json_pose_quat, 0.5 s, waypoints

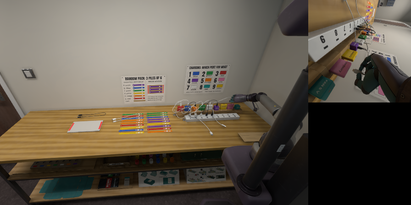R 777 -193 139, 85 9 -52, -12 99 -3, 1, tips 18 35 106, 18 59 108, 7 45 63, -10 43 56, -22 42 51. Base. Camera -382 535 823, 85 1 -52, 0 -100 0
{"arm": {"position": [0.777, -0.193, 0.139], "rotation": [0.492, -0.060, 0.868, 0.019], "gripper": 0.001, "thumb": [0.018, 0.035, 0.106], "index": [0.018, 0.059, 0.108], "middle": [0.007, 0.045, 0.063], "ring": [-0.010, 0.043, 0.056], "little": [-0.022, 0.042, 0.051]}, "base": [0.000, 0.000, 0.000]}

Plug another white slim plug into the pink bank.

{"arm": {"position": [0.780, -0.193, 0.135], "rotation": [0.495, -0.050, 0.867, 0.030], "gripper": 0.000, "thumb": [0.020, 0.052, 0.095], "index": [0.023, 0.041, 0.096]}}
